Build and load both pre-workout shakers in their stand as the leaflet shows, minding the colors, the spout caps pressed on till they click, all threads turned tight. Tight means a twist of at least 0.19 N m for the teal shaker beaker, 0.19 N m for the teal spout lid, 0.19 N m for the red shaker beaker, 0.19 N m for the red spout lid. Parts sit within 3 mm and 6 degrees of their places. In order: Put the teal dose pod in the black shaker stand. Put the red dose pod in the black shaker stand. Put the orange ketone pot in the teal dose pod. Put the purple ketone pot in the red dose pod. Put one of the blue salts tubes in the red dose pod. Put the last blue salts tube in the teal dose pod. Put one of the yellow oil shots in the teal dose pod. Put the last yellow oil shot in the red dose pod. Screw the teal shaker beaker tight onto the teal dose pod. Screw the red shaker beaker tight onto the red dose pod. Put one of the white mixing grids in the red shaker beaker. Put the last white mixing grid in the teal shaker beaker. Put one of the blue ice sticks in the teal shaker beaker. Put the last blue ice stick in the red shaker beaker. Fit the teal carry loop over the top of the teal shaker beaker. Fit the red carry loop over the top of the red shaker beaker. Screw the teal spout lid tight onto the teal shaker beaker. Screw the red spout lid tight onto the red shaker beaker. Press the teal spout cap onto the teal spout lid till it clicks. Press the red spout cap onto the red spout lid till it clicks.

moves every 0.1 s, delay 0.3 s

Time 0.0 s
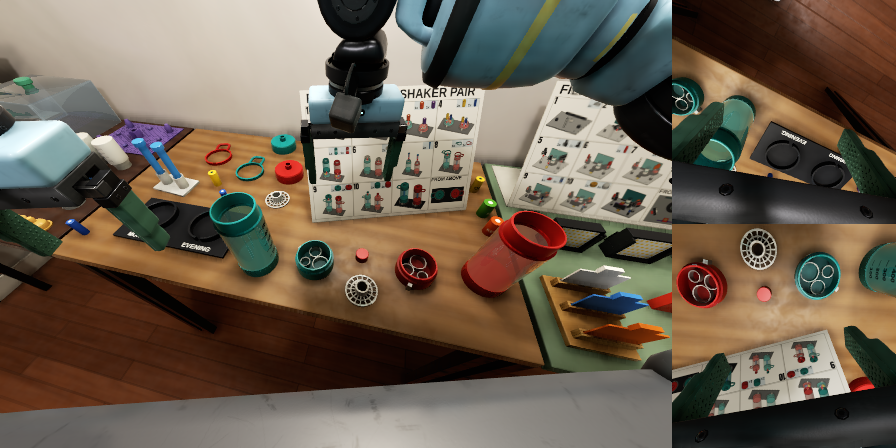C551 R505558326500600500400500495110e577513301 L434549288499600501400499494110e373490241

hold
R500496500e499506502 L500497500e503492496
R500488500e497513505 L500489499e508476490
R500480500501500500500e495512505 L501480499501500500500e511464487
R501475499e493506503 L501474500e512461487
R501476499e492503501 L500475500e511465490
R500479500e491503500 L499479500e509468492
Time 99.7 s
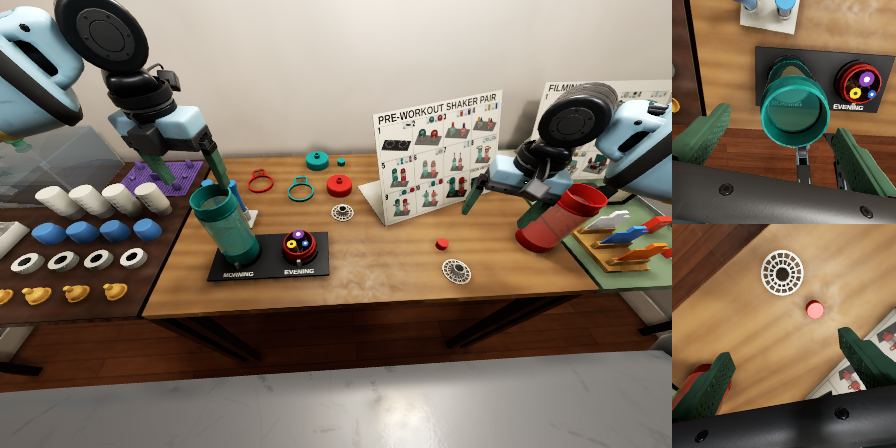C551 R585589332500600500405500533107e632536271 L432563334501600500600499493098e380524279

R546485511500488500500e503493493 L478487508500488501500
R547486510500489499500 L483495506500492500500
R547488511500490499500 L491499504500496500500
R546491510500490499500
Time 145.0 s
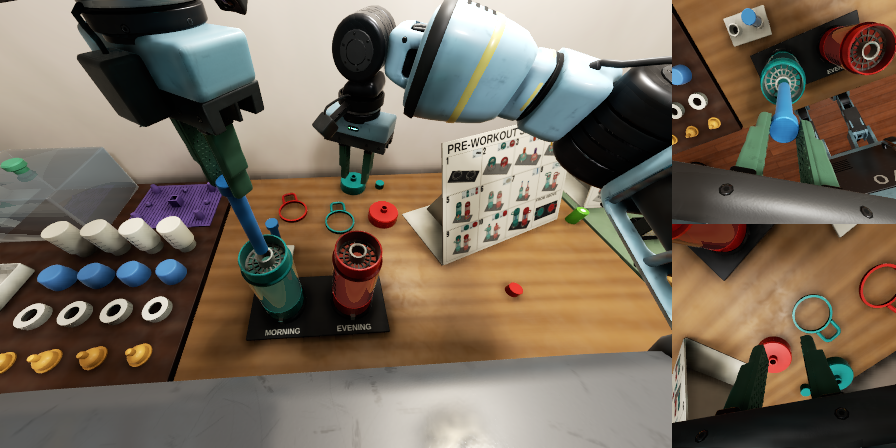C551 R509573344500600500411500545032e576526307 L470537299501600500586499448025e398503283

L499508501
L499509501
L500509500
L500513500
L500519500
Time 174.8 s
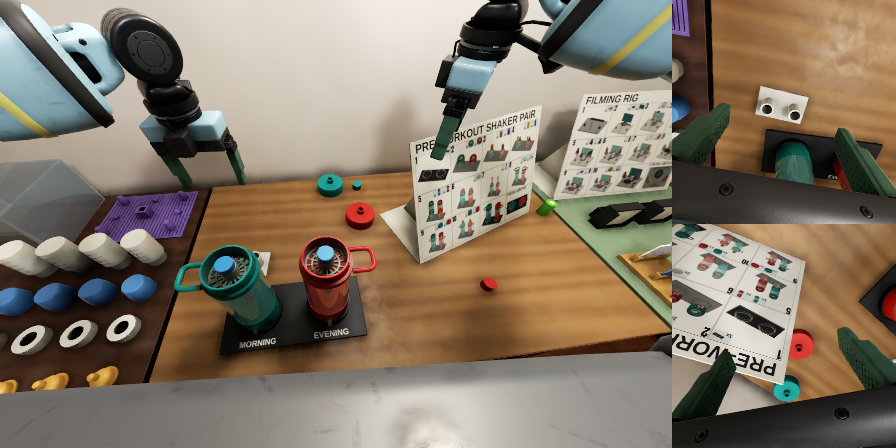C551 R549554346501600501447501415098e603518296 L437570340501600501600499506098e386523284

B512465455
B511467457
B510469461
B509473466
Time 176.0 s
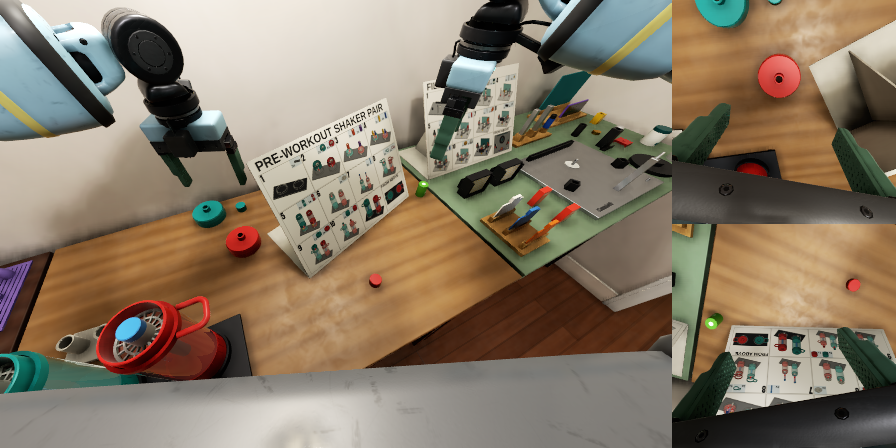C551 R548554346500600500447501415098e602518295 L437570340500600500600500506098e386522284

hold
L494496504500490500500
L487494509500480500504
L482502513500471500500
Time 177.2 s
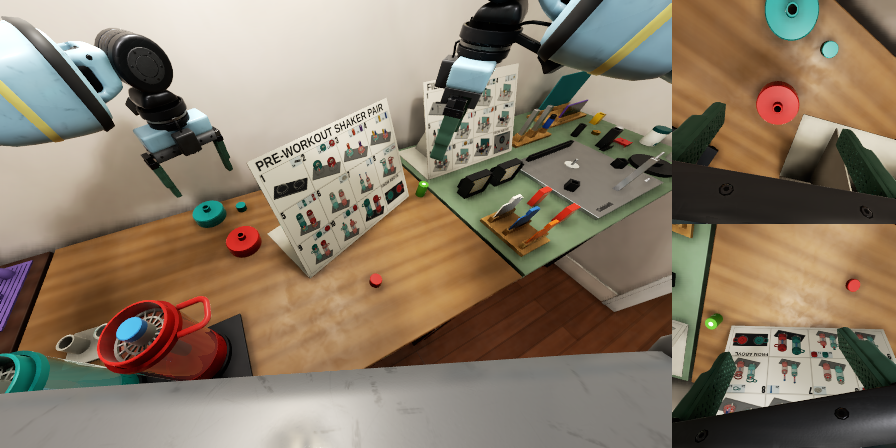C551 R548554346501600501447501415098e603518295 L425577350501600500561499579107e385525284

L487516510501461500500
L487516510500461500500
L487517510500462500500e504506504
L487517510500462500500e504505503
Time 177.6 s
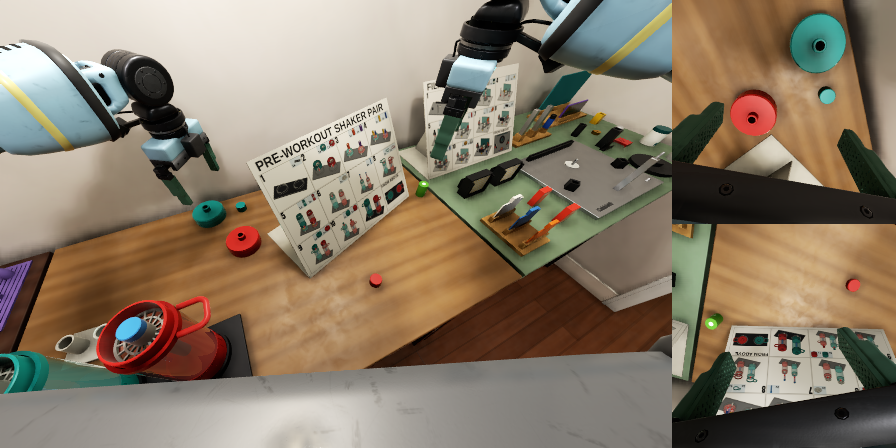C551 R548554346501600501447501415098e603518295 L419584354500600501507499600110e386528285

L487518509500462500500e505506505
L486519510500461500500
L485520511500462500500
L485523511501462500500
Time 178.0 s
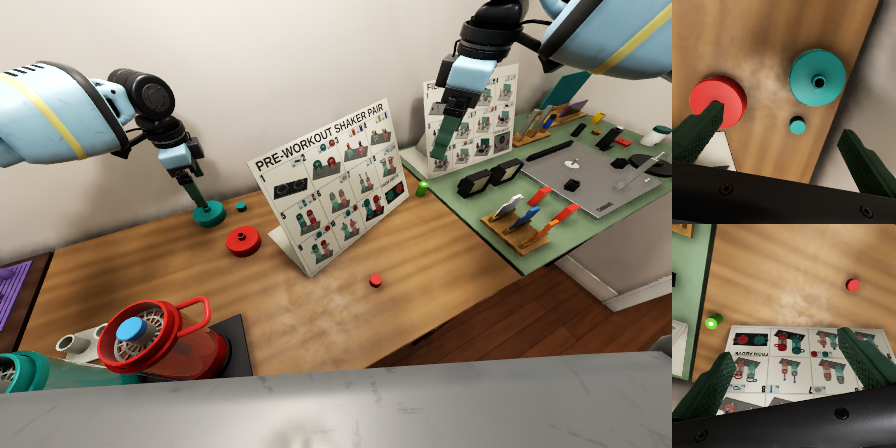C551 R548554346501600501447501415098e603518295 L413591359501600501451500587110e387531286

L486524510501464501500
L488522508500471500500
L492518506500480500500e508507505
L497511503500490500500
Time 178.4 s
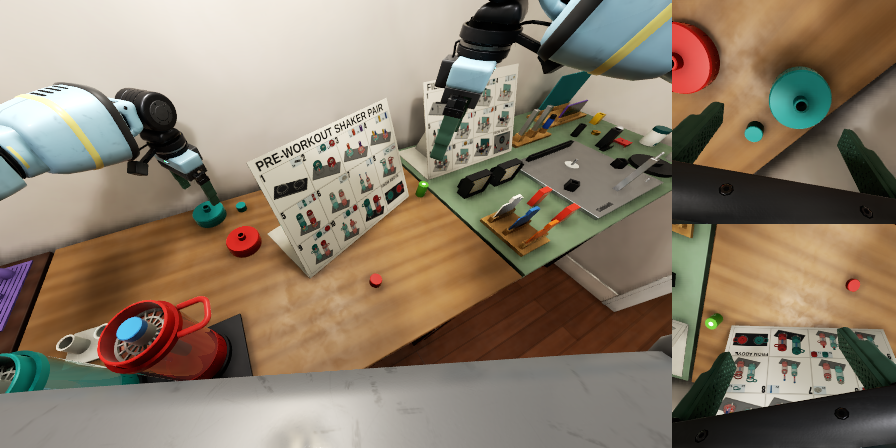C551 R548554346501600501447501415098e603518295 L407601363501600501411500545110e390536289

hold
hold
hold
hold
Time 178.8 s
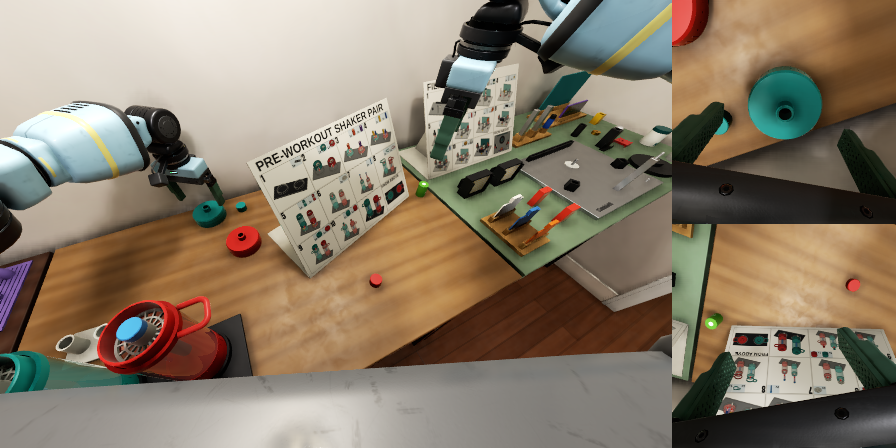C551 R548554346501600500447501415098e603518295 L403608366500600500401500514110e393540291

hold
L499500500
hold
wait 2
L500505500
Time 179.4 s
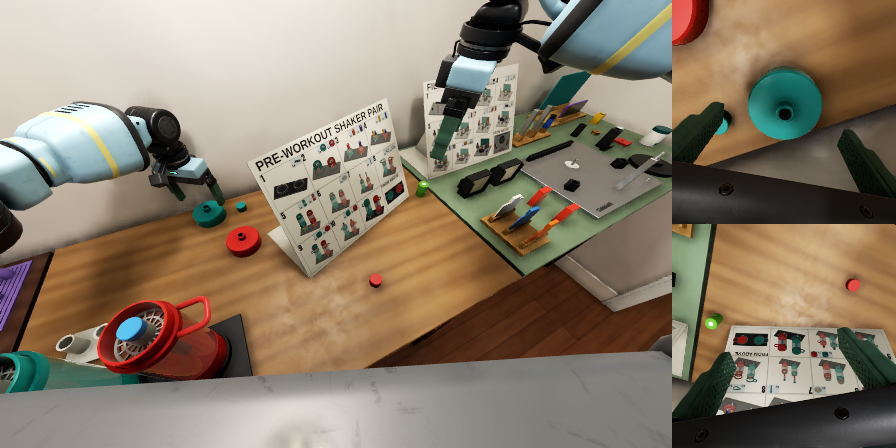C551 R548554346501600500447501415098e603518295 L403608366500600501401500515110e393540291

L500512500
L500518500
L500522500501499500500
L499523499
L499521500500500500487
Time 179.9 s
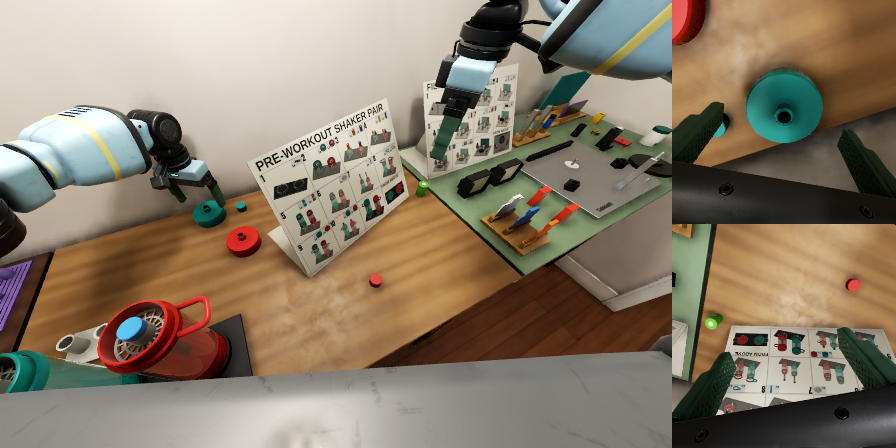C551 R548554346501600501447501415098e603518296 L403611366500600500401500514110e394541291

L500516500
L500511500
hold
L500501500
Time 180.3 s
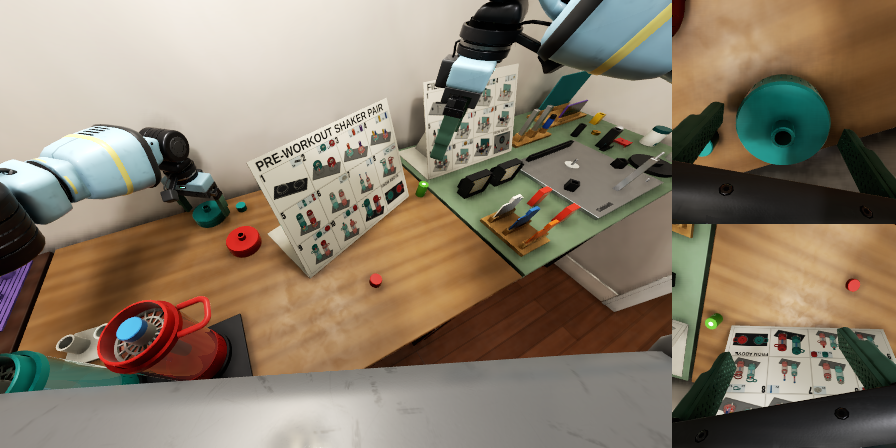C551 R548554346501600501447501415098e603518296 L402620366500600501401500514110e395547291

L500500500500500500478
hold
hold
hold
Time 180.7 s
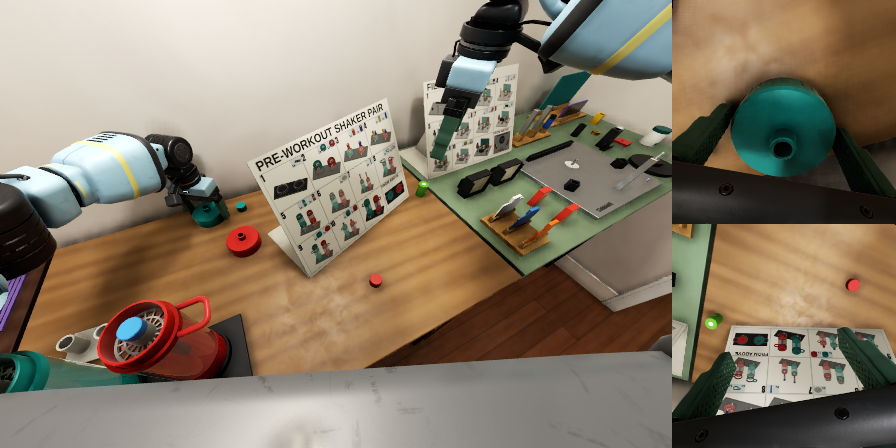C551 R548554346501600501447501415098e603518295 L402623366500600501401500514097e396548292

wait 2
L500490498
L499479495
L497469486e477476487
L495466474
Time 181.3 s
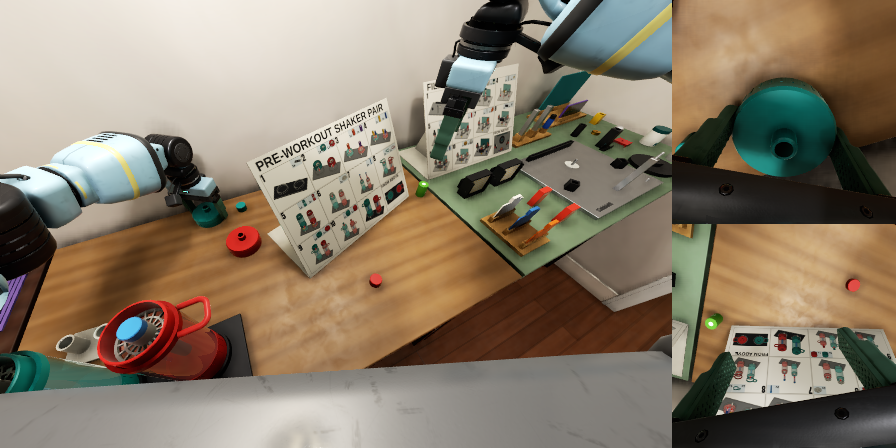C551 R548554346501600500447501415098e603518295 L402623366500600501401500514085e396548292

L492465464
L491468460
L491472461
L492477465
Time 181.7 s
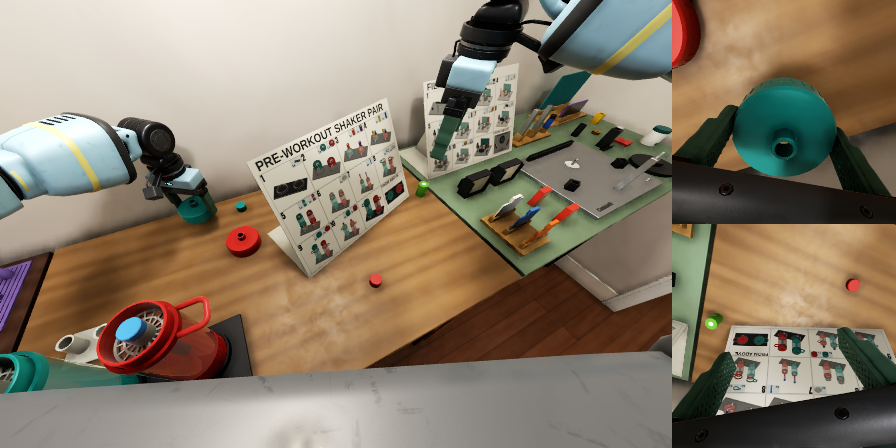C551 R548554346501600500447501415098e603518295 L401609357500600501401500514085e386540286

L494487473e483491478
L496496482
L498500491
hold
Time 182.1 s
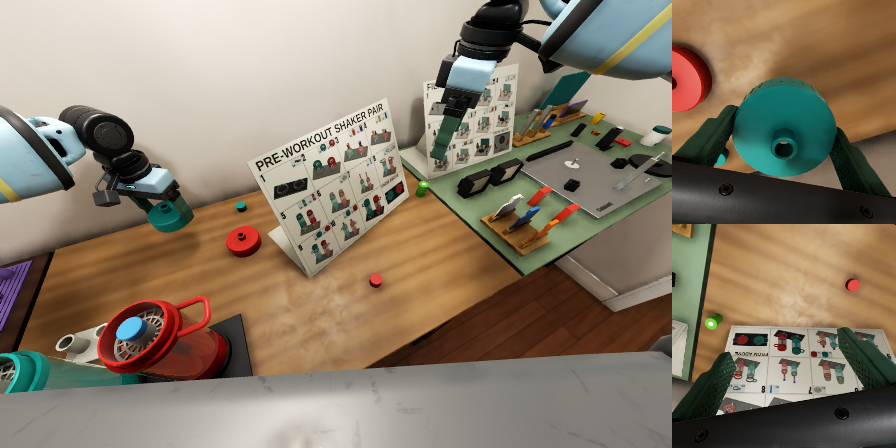C551 R548554346501600500447501415098e603518296 L398598342500600501401500514085e371533272

hold
hold
B500499504
B499496516
B498490532
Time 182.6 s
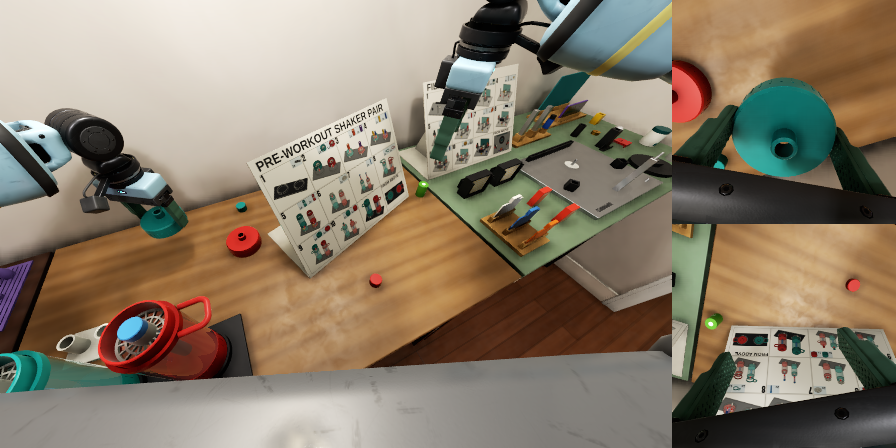C551 R548554346501600500447501415098e603518296 L397598338501600501401500514085e369532268

B497485547
B497482559
B497480566
B497479567
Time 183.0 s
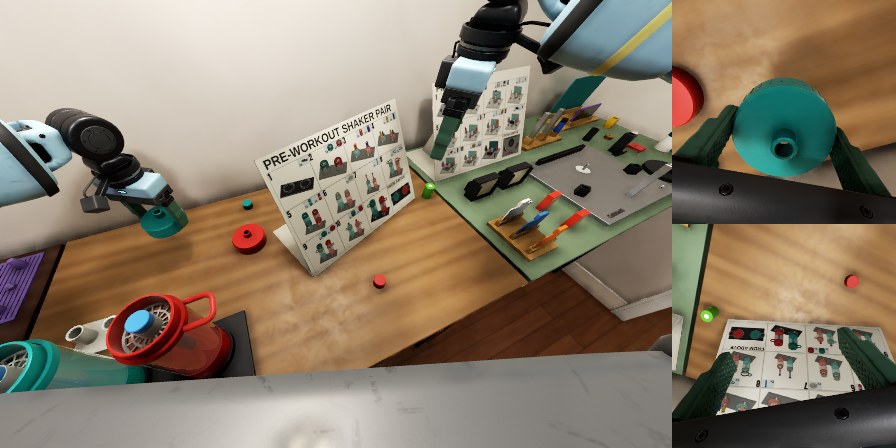C551 R548554346501600500447501415098e603518297 L397598338501600501401500514085e369532265

B497479564
B497482557
B498486545
B499491530
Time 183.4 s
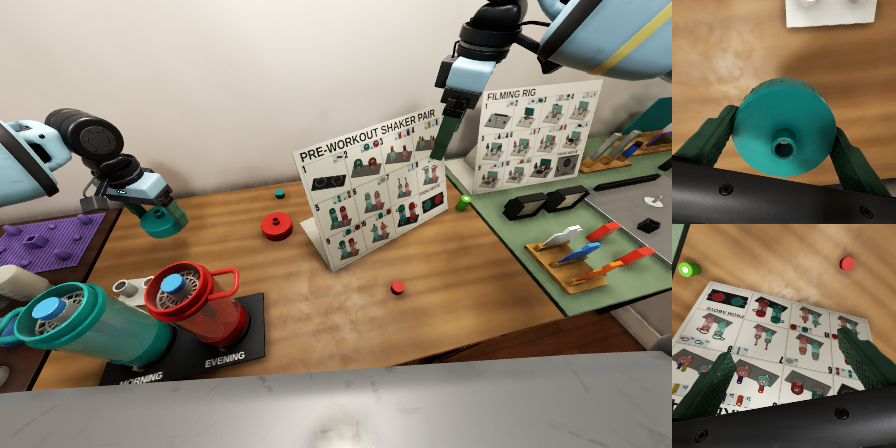C551 R548554346501600500447501415098e603518296 L397598338501600501401501514085e369532268

B499496514
hold
hold
hold
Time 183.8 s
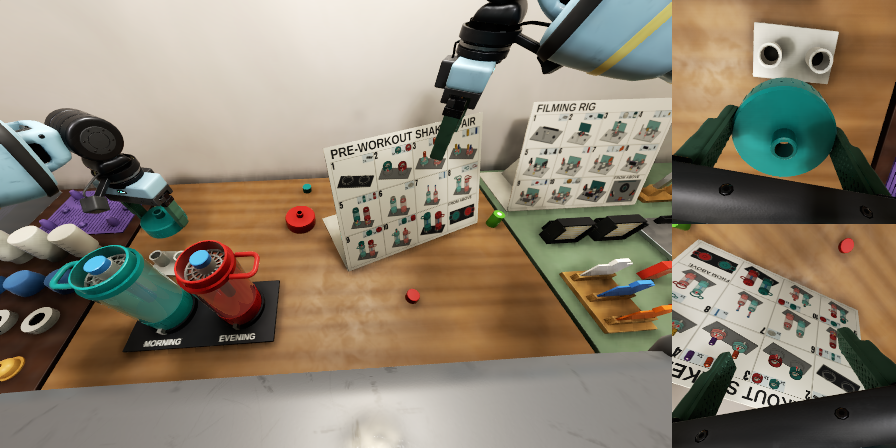C551 R548554346501600500447501415098e603518296 L397598338501600501401500514085e368532268

L500500500
hold
hold
L500490499500496500500
L500478499500492500500
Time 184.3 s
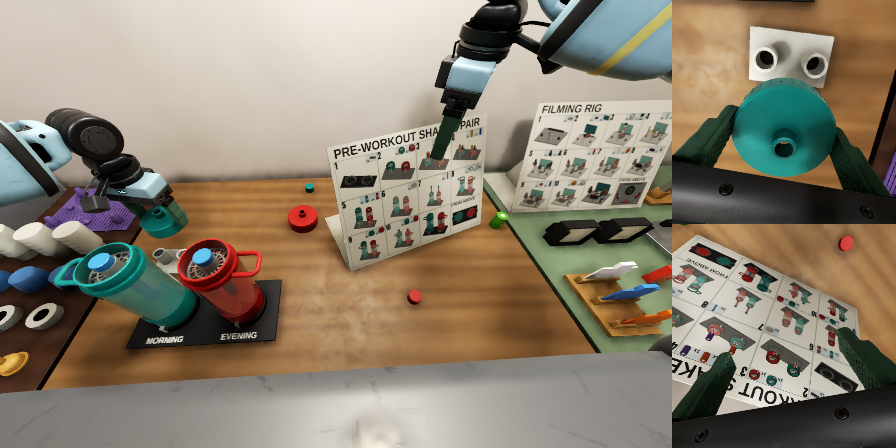C551 R548554346501600500447501415098e603518295 L397598338501600501401500514085e369532268

L502466496500486500500
L503459492500480500500
L504454486500474500500e495482489
L506454479499470500500e495481485
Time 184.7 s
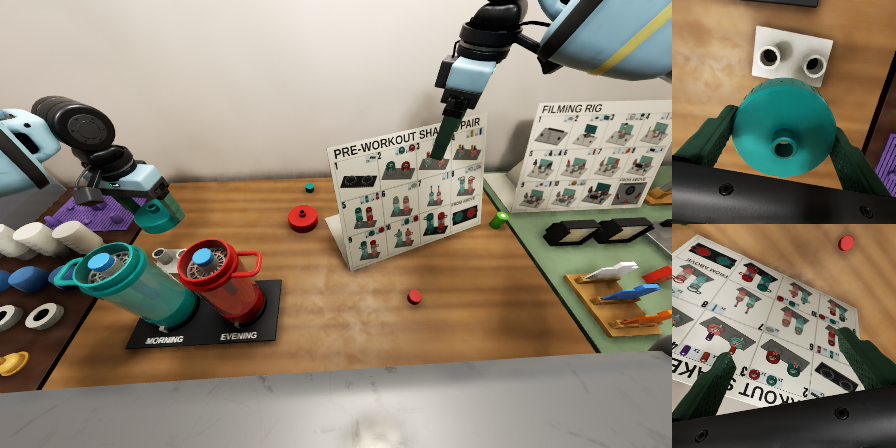C551 R548554346501600500447501415098e603518295 L397594338501600501400501508085e368531267

L508458473499467500500e493486483
L510464467499466500500e492489481
L512470461500465499500e490492477
L513475456500466499500e489496475
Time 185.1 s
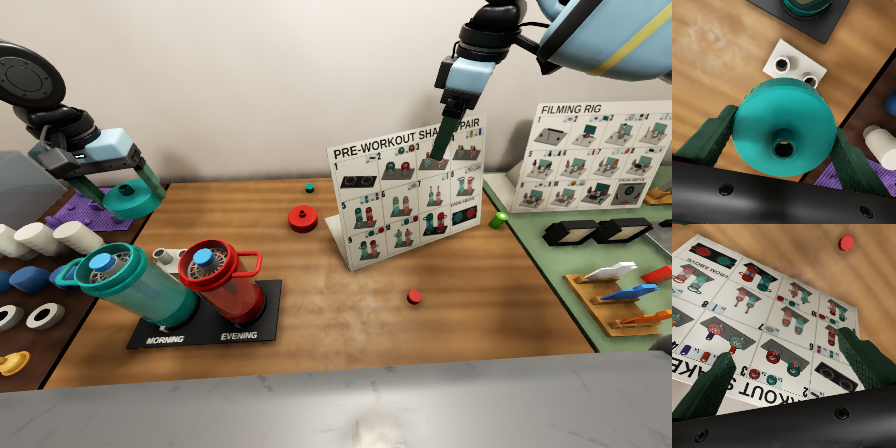C551 R548554346501600501447501415098e603519296 L399575332501600501404501471085e366524262

L513481453499467500500e489498474
L514488454499469500500e491500477
L513500459499474499500e491506479
L510511466499480499500e492509482
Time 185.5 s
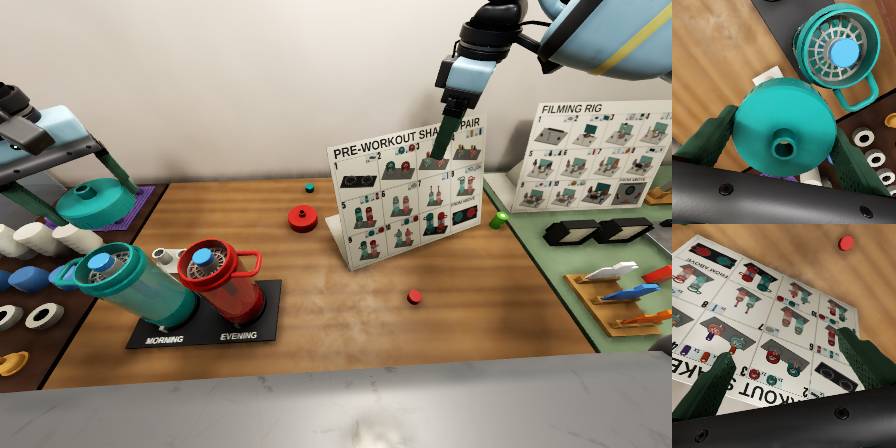C551 R548554346501600500447501415098e603518296 L405560313501600502436502423085e362520252

L506517479499487500500
L503517491499492500500
L501511498
hold
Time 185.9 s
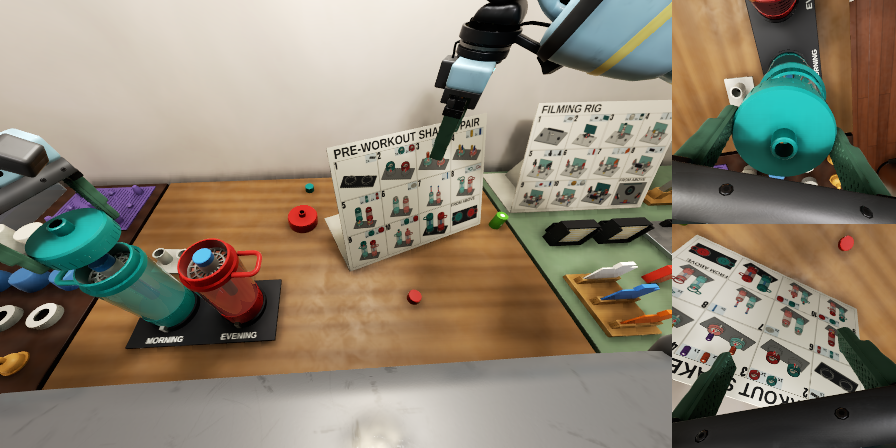C551 R548554346501600500447501415098e603518296 L410561296501600501467501406085e358522243

hold
hold
L500506499
L500511499501500500500
L500512500
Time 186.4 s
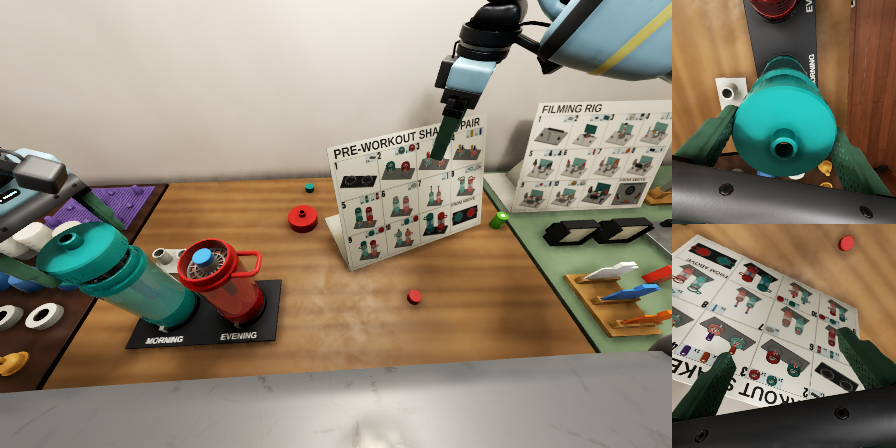C551 R548554346501600500447501415098e603518296 L410565295501600500471500404085e357524241

L500509500
L500510500
L500511500
L500507500
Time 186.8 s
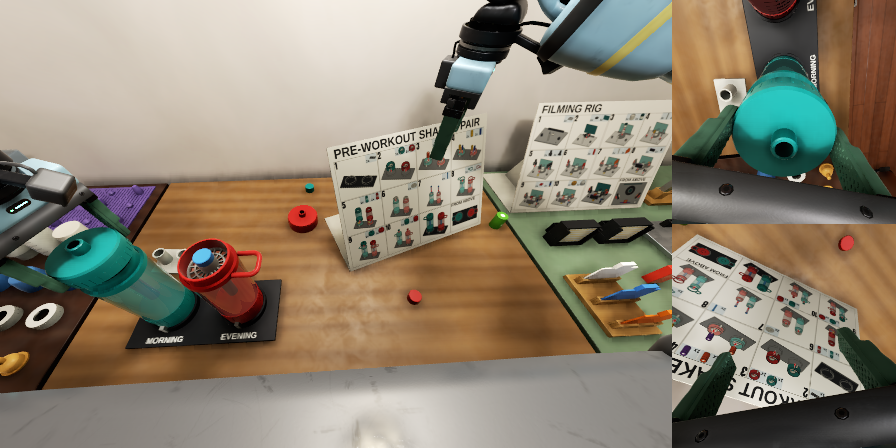C551 R548554346501600500447501415098e603518296 L410568295501600501471501404085e357525241

hold
hold
hold
hold
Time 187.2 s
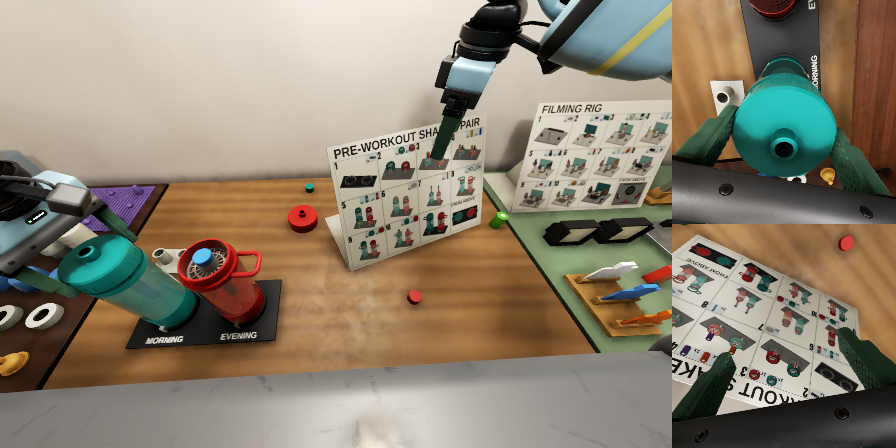C551 R548554346501600500447501415098e603518296 L410572295500600501472501404085e357527241

L501501501
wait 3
L500501500500521500500
L500502500500542500500
L500502500500550500500e500500499
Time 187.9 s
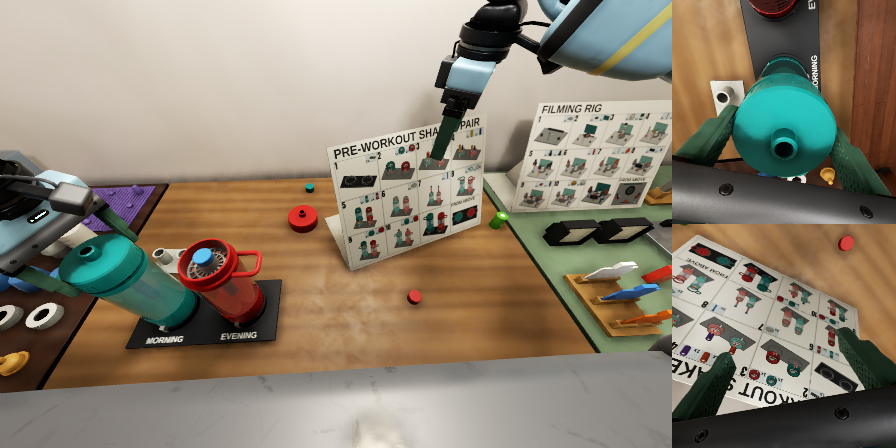C551 R548554346501600501447501415098e603518296 L410572295500600501472501404085e357527241

L500502501500551500500
L500502501500551500500
L500502500500551500500
L500502500500551500500e500499499
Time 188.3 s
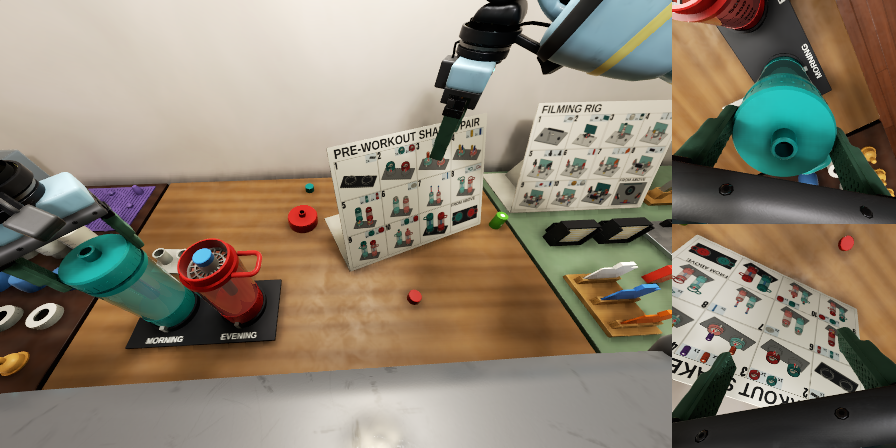C551 R548554346501600500447501415098e603518296 L410572295500600501429501430085e357527241

L501502500500551500500
L501502501500551500500
L500502501500551500500
L500502500500551500500
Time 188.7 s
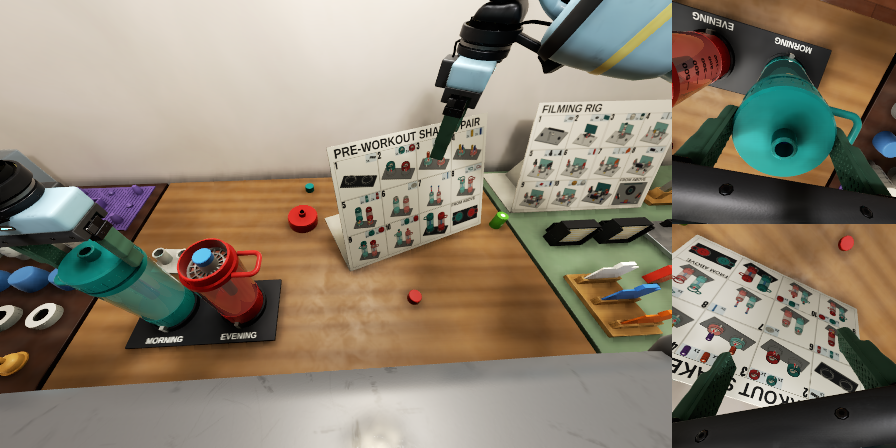C551 R548554346501600501447501415098e603518296 L410573295500600500400500499085e357527241

L500502500501551500500e500500498
L500502500500551500500
L501502501500551500500
L501502501500551500500
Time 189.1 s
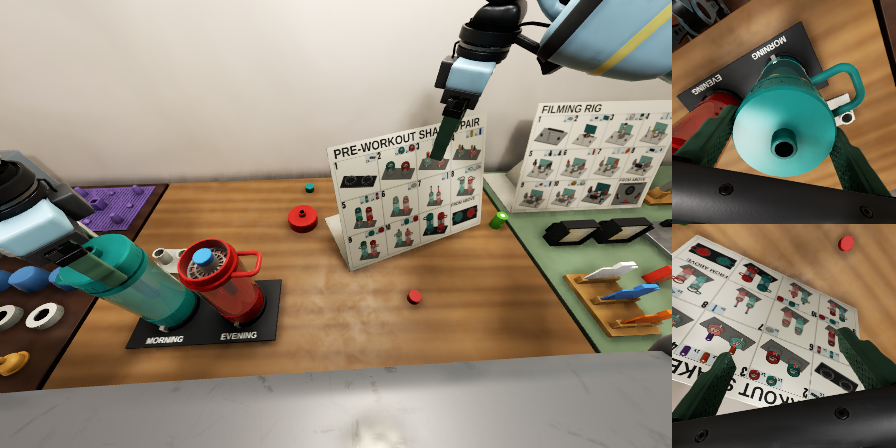C551 R548554346501600500447501415098e603519296 L410573295500600500427500569085e357528242

L500502501500551500500
L500502500501551500500e500501498
L500502500501551500500
L501502501501551500500
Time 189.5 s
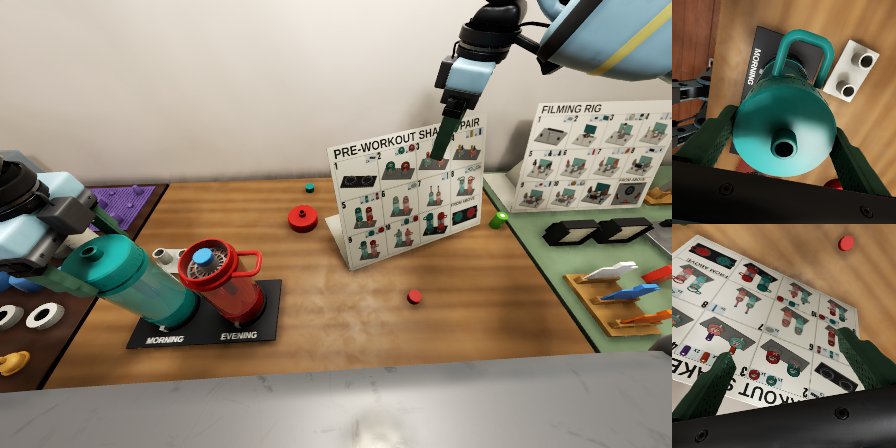C551 R548554346501600501447501415098e603519296 L410573296500600500496500600085e357529242

L501502501500551500500e499501499
L500502501500551499500
L500502501501551499500
L501502500501551499500e500501498
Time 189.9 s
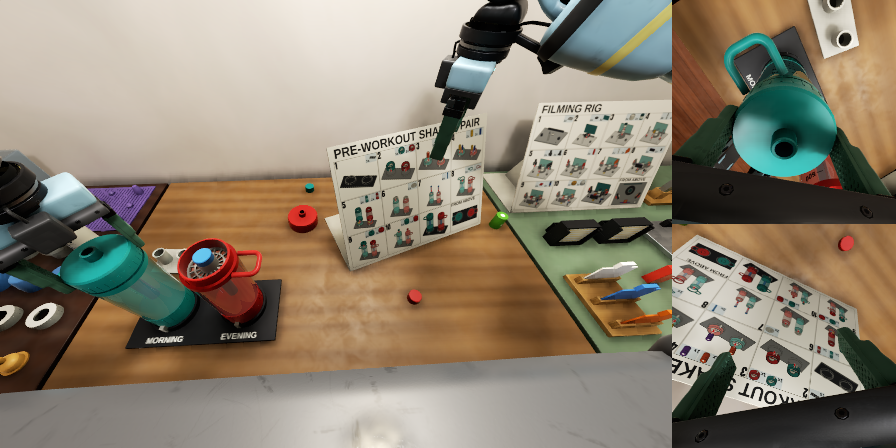C551 R548554346501600501447501415098e603518296 L410573295500600500566500575085e356529242

L501502500501551500500
L501502500500551500500
L501502501500547499500
L500502500500529499500
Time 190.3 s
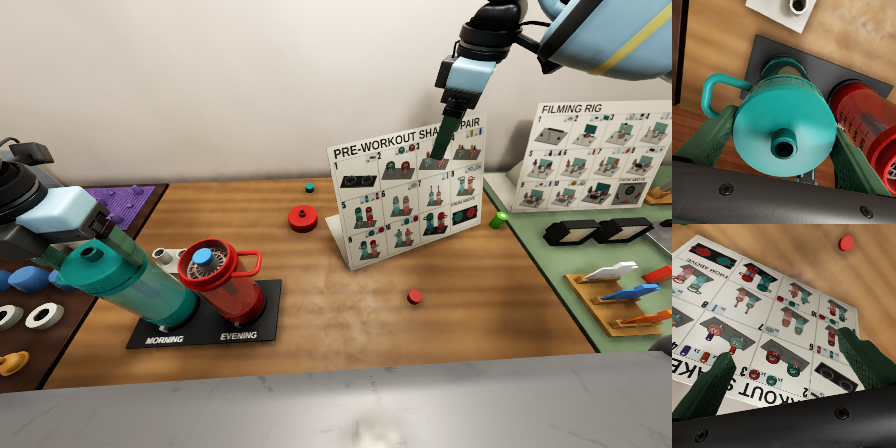C551 R548554346501600501447501415098e603518296 L410573295500600500600500507085e356529242

hold
L501502500
L501502500500500500500
L501502500500500500513
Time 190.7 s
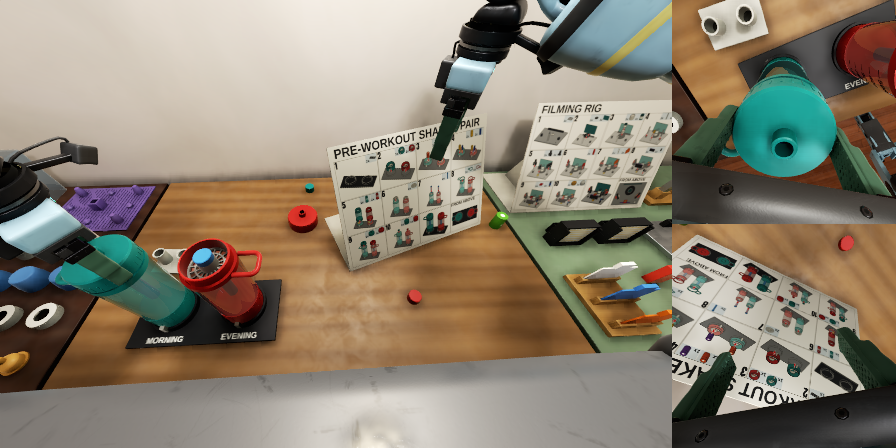C551 R548554346501600500447501415098e603519296 L410573295500600501585500447085e356530242

hold
hold
hold
L500500500500497500500
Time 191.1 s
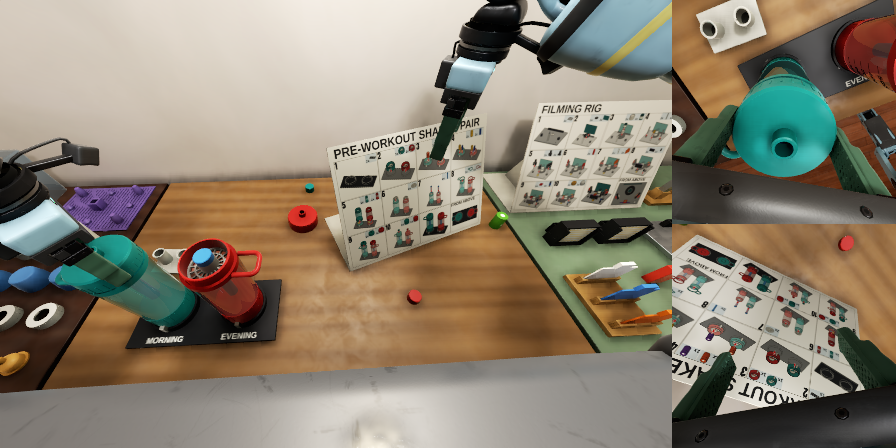C551 R548554346501600501447501415098e603519296 L410573295500600501584500445089e356530242

L500500501500480500500e501496499
L500500501500462500500
L500499500500455500500
L500500499500454500500
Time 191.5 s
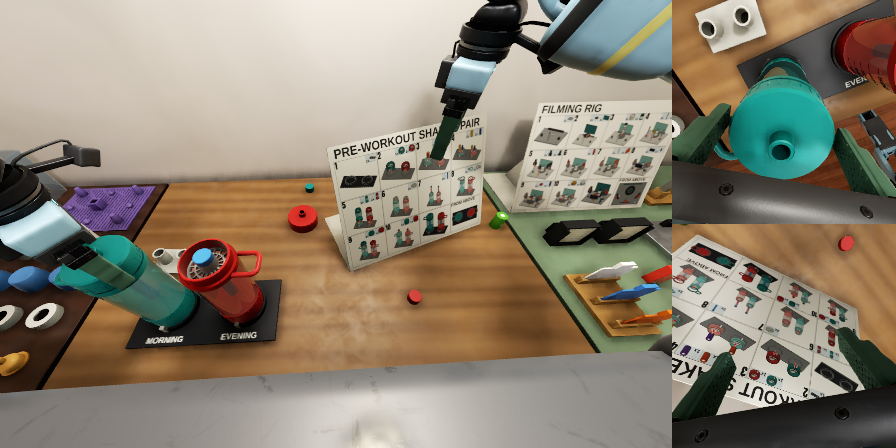C551 R548554346501600501447501415098e603518296 L410574295500600501585500447098e356530242

L499500500500453500500
L499500500500453500500e500497498
L500500500500453500500
L501500500500453500500
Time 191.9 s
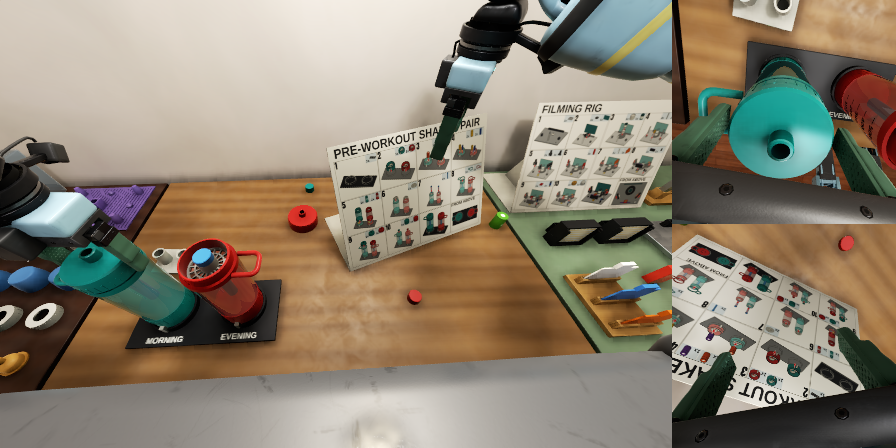C551 R548554346501600501447501415098e603518296 L410573295500600501600500507098e356529242

L500501500500453500500
L500500500500456500460
L500500500500473500460
L500500500500491500460
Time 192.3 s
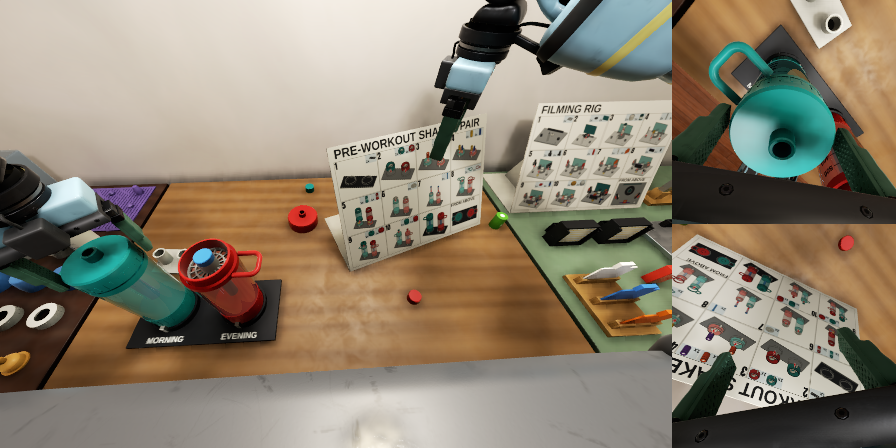C551 R548554346501600500447501415098e603519296 L410574296500600501571499571098e356529242

L500500500500499500460
L500500500500504500490
L500501500500523500490e501497499
L500501500500543500490
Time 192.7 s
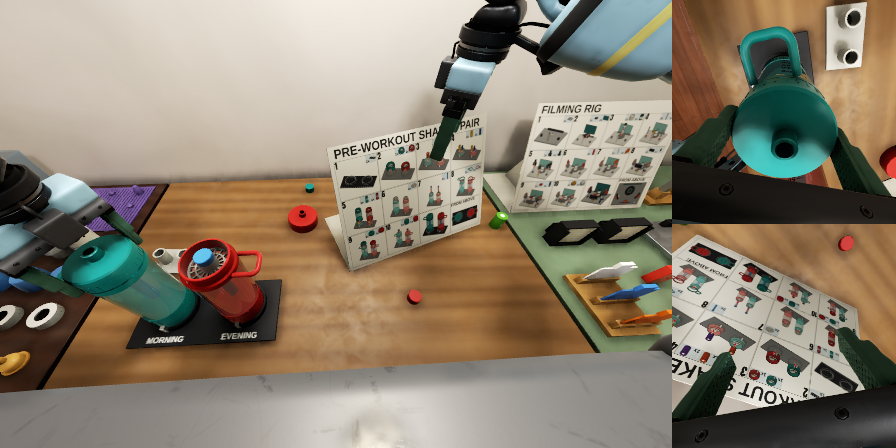C551 R548554346501600500447501415098e603519296 L410574295500600501535499594085e356529242

L500501500500553500500
L500501501500554500500
L500501501500554500500
L500501501501552500500e501499499
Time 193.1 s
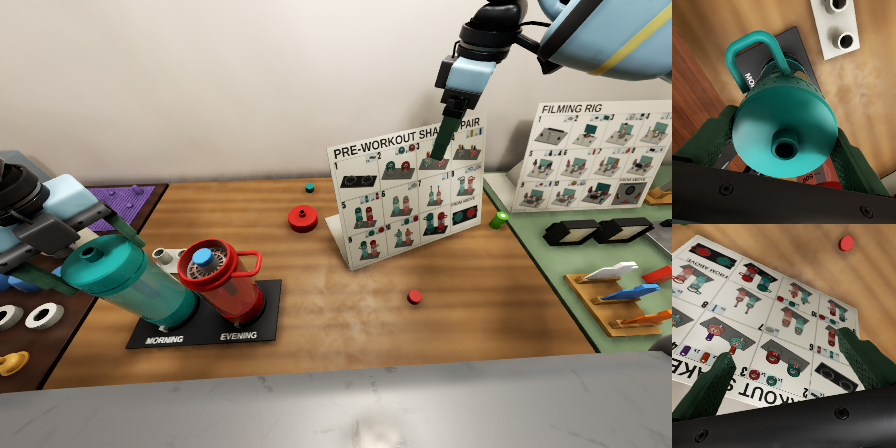C551 R548554346501600500447501415098e603519296 L410574295500600501556499583085e356529241

L500501500501538500500
L500501500501523500500
L500501501501511500500
L500501501500504500500
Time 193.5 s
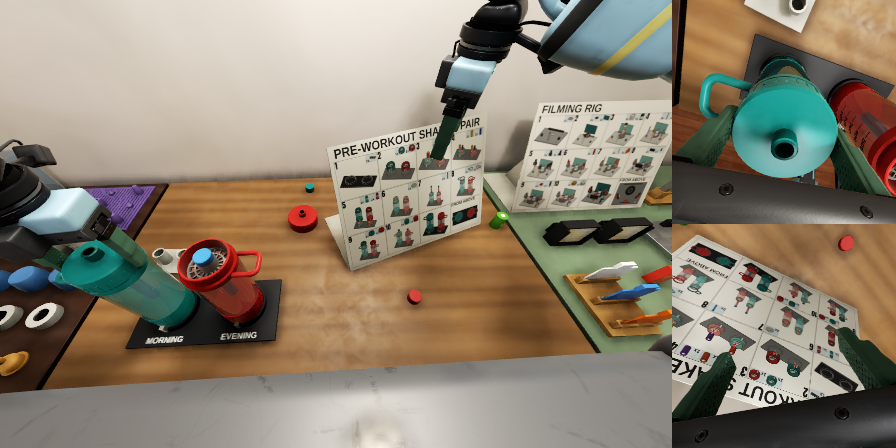C551 R548554346501600501447501415098e603518296 L410574295501600500600499508085e356529242

hold
hold
L501501500501503500515
hold
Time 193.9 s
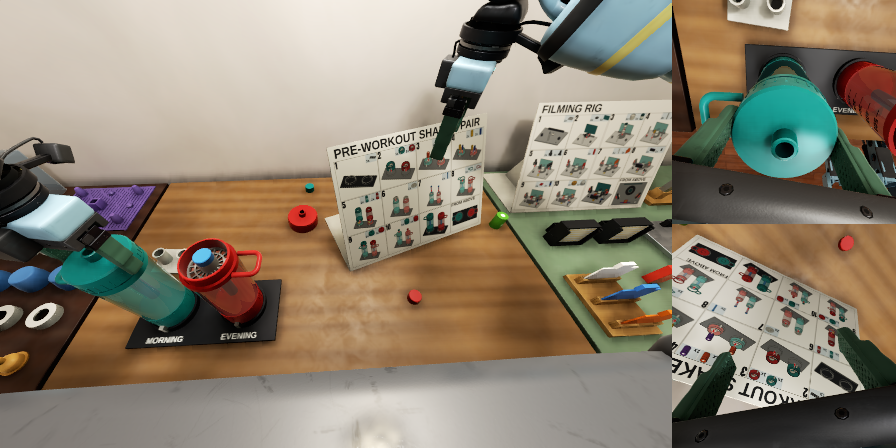C551 R548554346501600501447501415098e603518296 L410574295501600500599499489085e356529241

hold
hold
hold
hold
L500489500
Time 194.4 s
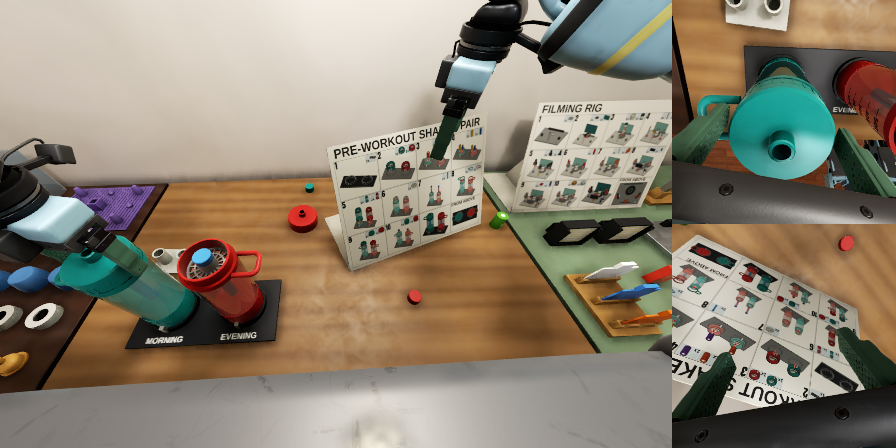C551 R548554346501600500447501415098e603518295 L410574295501600501599499487100e356529241

L500476501
L503464503500495500500
L508459507499489500506
L519470520499482500500e515475528
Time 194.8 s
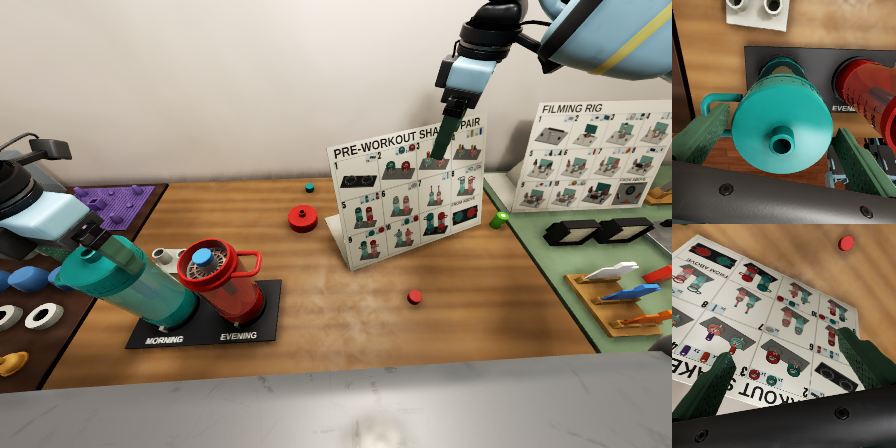C551 R548554346501600500447501415098e603518295 L410571295501600501599499486100e356529241

L530488532499475500504
L536505537500470500500
L536517537500467500500
L535523536500464500500e526494538
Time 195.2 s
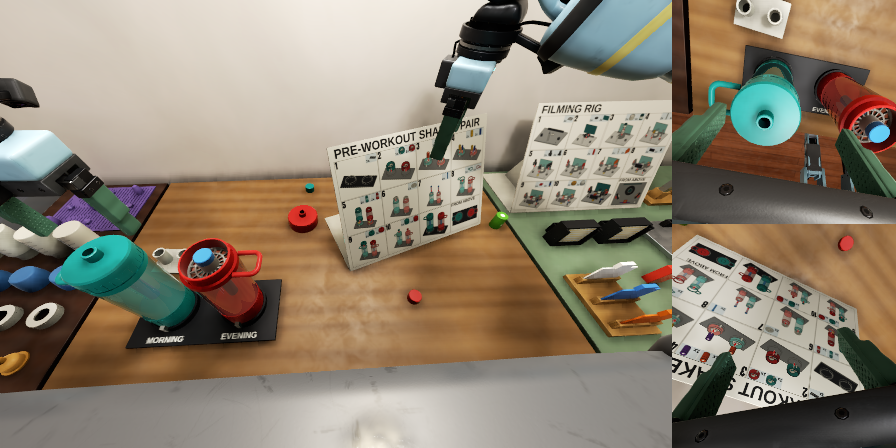C551 R548554346501600501447501415098e603519296 L416557302501600501600499507109e360522249

L533525534500462500500e528496536
L532526533501461500500e529497533
L532527532501461500500e529501531
L531527532501461500500e532503531
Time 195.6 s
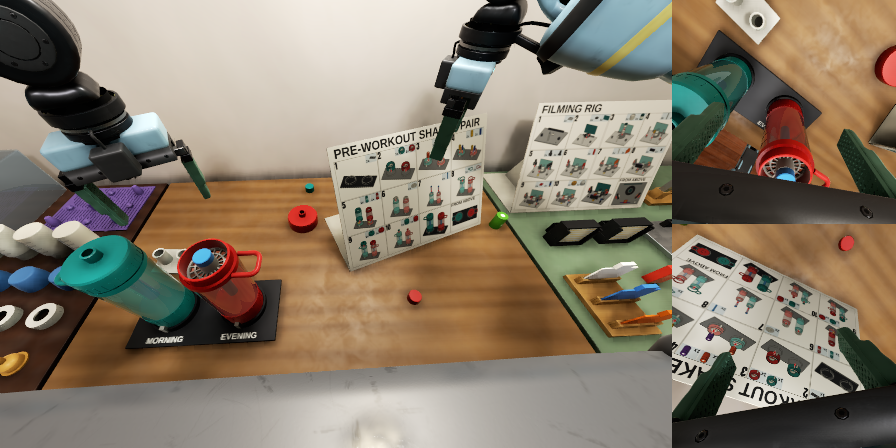C551 R548554346501600500447501415098e603518296 L432564317501600500583499556109e372516267

L530527532501461500500e533505529
L530527532501462500500e535507528
L531528532500462500500e537510526
L532528533501462499500e540511525
